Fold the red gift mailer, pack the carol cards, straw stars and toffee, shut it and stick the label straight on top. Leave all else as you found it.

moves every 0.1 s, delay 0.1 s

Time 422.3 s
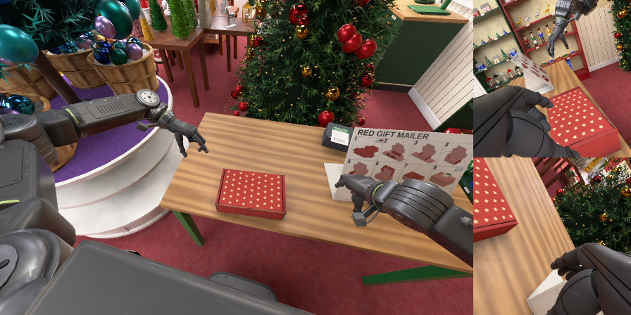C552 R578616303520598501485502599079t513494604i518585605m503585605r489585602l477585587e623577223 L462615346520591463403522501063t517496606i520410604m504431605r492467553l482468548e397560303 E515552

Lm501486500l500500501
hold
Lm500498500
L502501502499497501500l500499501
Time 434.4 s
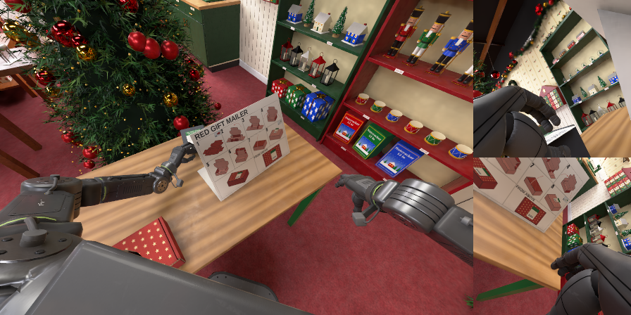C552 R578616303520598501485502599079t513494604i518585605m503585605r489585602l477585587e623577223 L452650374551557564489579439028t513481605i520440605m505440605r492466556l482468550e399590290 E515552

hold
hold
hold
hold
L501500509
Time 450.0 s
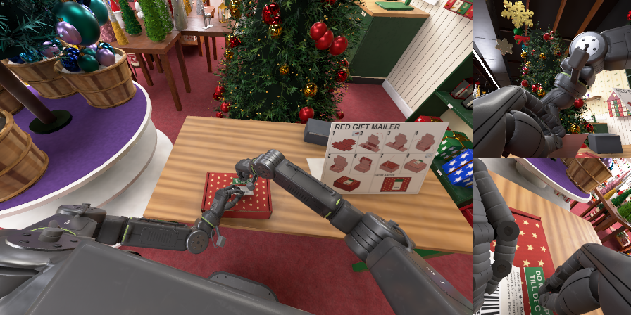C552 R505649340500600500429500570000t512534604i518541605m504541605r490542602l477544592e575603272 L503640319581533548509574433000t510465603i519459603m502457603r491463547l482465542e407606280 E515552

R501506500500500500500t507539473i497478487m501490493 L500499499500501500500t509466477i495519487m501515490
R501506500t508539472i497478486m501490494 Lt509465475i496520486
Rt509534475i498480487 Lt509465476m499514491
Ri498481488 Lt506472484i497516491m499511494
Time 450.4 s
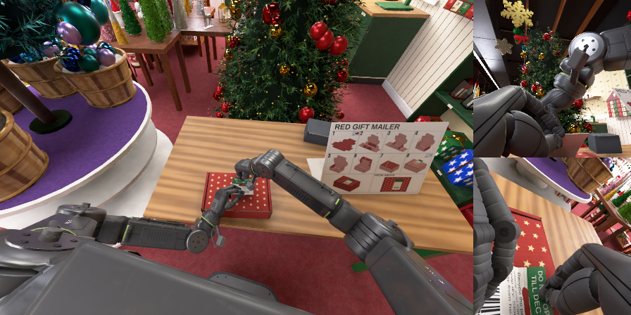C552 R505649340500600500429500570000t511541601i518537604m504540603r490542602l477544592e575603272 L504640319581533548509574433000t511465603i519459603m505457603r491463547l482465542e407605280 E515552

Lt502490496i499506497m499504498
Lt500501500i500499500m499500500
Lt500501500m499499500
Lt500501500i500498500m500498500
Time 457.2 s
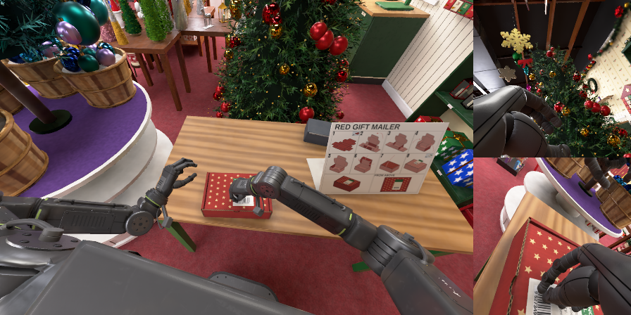C552 R501649318500600500410500544000t510536605i521542603m501544606r489542602l477544592e583604266 L465617328568539562498585448021t513478605i520444605m505444605r492466555l482467550e381572275 E515552

R523491498t502519491i498490497m501494497
R527499498500503500500t506535478i497482492m502489494
R524504498t507537471i495481491m502487493
R515510498499503500500t503518486i499490495m502492496
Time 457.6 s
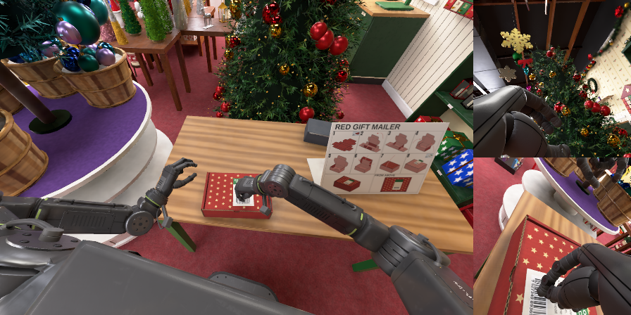C552 R507646318500600501411500546000t511550599i519535601m501542605r490542602l477544592e588603264 L465617328568539562498585448021t513478605i520444605m505444605r492466555l482467550e381571275 E515552

R508511499t502503499i501493496m500497498
R506501499500502500500t499496504i502497497m499499499
R510487499500502500500t500489508i504502499m500502501
R525479498499504499500t499482509i504506501m499504502
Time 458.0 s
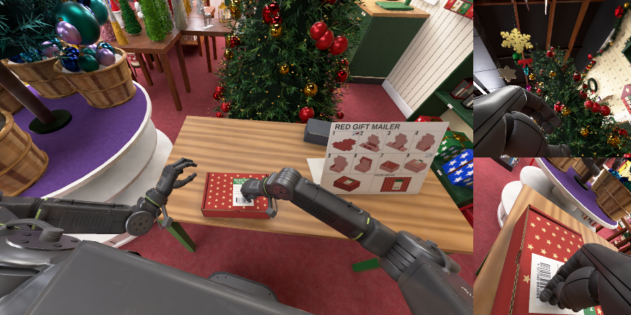C552 R511648318500600500413500549000t511555596i518534600m502539603r490542602l477544592e591603261 L465617328568539562498585448021t513478605i520444605m505444605r492466555l482467550e381571275 E515552

R542477497498506499500
R554478496497507498500
R558478494497508498500t497491503m500502501
R559478492497508498500
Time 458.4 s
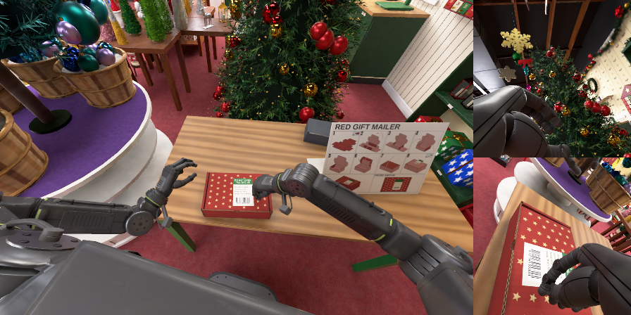C552 R525641317501600498416502554000t512547601i520539601m502540604r489542602l477544592e602597256 L465617328568539562498585448021t513478605i520444605m505444605r492466555l482467550e381571275 E515552

R558477491497509498500
R557476489497509497500
R556474487497509496500
R556473485497509496500m500502501
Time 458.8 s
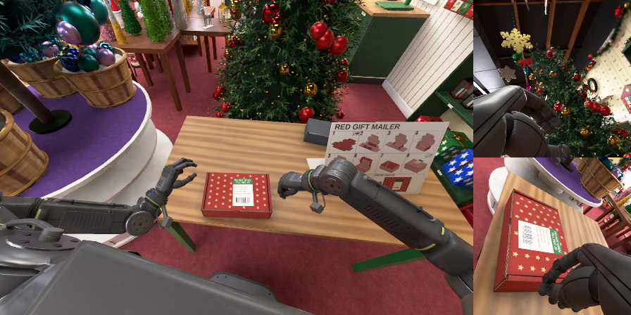C552 R545633314504600495423506563000t512546601i520539601m502540604r489542602l477544592e613589246 L465617328568539562498585448021t513478605i520444605m505444605r492466555l482467550e381571275 E515552

R555473484497509496500
R554473482497509496500
R552472480497509496500m500502501
R551471479497509495500
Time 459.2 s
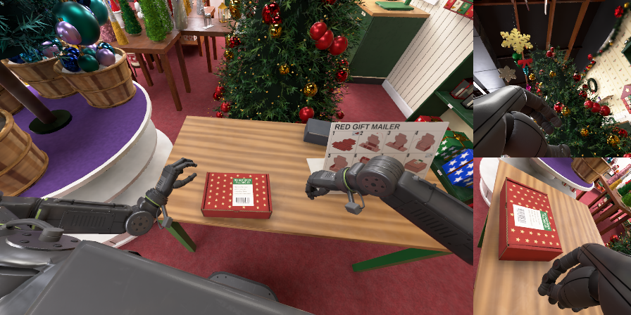C552 R563624308507599491430511571000t512546601i520539601m503541604r490542602l477544592e622578235 L465617328568539562498585448021t513478605i520444605m505444605r492466555l482467550e381571275 E515552

R548472479497508495500
R534480485498506496500t496491502
R518489492t496491503i501501501 L500499499
hold
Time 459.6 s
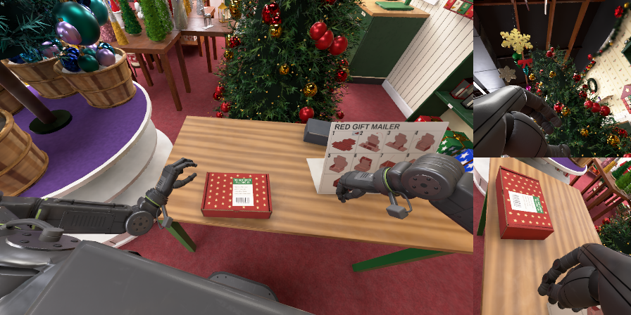C552 R578615303511599488437516576000t512546601i520539601m503541604r490542602l477544592e626570226 L465617329568539562498585448021t513478605i520444605m505444605r492466555l482467550e381571275 E515552

hold
Rt496492503m500502501
Rt496491503l500501500 Lt499503500i500497500m500497500
Rt495480505i502510503m499513504r499511503l497510502 Lt499508500i500492500m500492500
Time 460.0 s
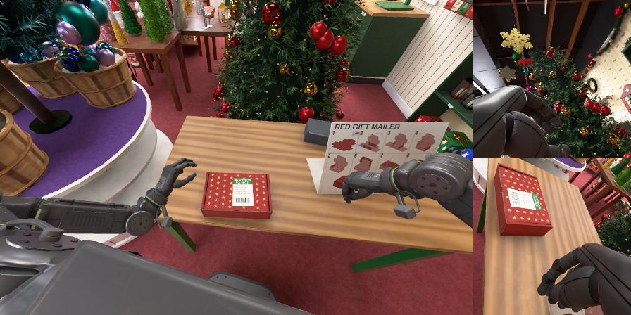C552 R579615302512599487438517576000t512546602i521539602m503540604r490542602l477544592e626569226 L465617328568539562498585448021t513478605i520444605m505444605r492466555l482467550e381571275 E515552

Rt494459504i502532505m497534505r499527504l497527501 Lt500513500i500487500m500487500
Rt495451501i502546501m498545502r499543500l499536496 Lt500516500i500484500m500484500
Rt500460496i499538497m502534498r501534498l502530493 Lt500518500i500483500m500483500
Rt502477496i498520496m503519496 Lt500518499i500483500m500482500
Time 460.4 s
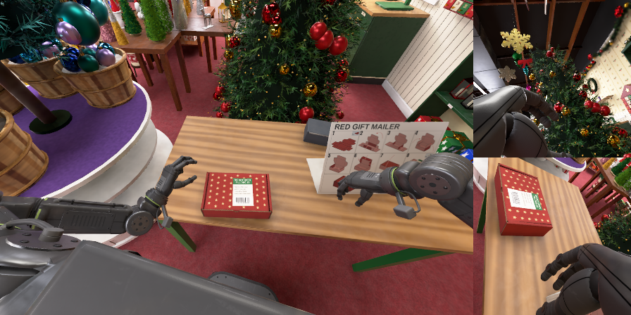C552 R579615302512599487438517576059t507505606i524576606m500578608r488577605l474575592e626569226 L465617329568539562498585448052t513493605i520428606m505428605r492466555l482467550e381571275 E515552

Rt503489498i496506499r501508498l502508496 Lt500515498i500488499m500485500
Li500492499
hold
Rt501500500i499501500
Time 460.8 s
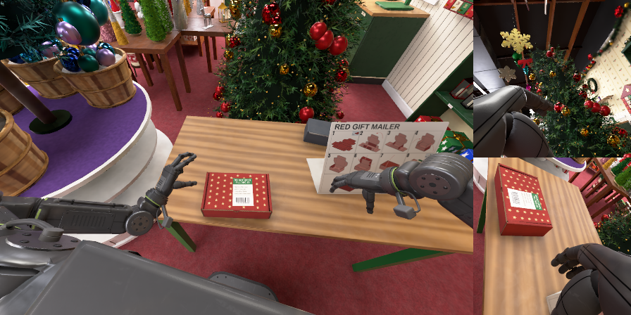C552 R579615302512599487438517576081t510489603i520588603m503590605r489590603l476587586e626569226 L465617328568539562498585448080t512510603i520413605m505411605r492466555l482467550e381571275 E515552

Ri499501500
Rt501500500
hold
Rt501500500
Rt501500500i499500501
hold
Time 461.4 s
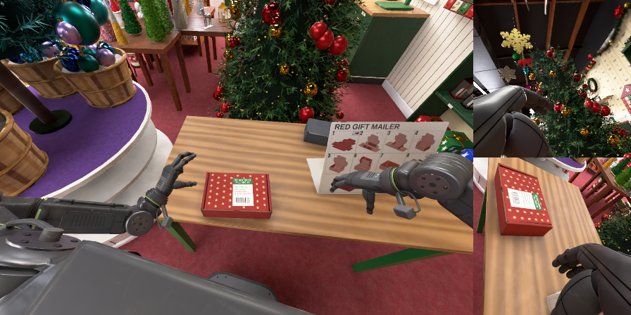C552 R579615302512599487438517576081t512489603i518590604m503590605r489590603l476587586e626569226 L465617328568539562498585448080t512511603i520411604m505410605r492466555l482467550e381571275 E515552

hold
hold
hold
hold
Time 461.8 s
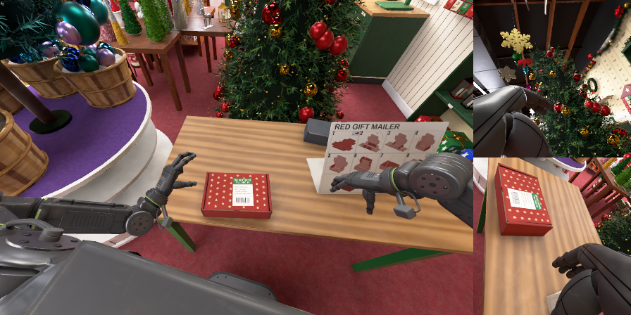C552 R579615302512599487438517576081t512489603i518589604m503590605r489590603l476587586e626569226 L465617328568539562498585448080t512511603i520411604m505410605r492466555l482467550e381571275 E515552

hold
hold
hold
hold
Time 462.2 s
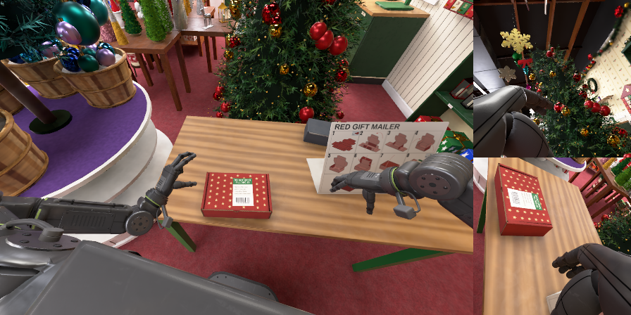C552 R579615302512599487438517576081t512489603i518589604m503590605r489590603l476587586e626569226 L465617328568539562498585448080t512511603i520411604m505410605r492466555l482467550e381571275 E515552

done
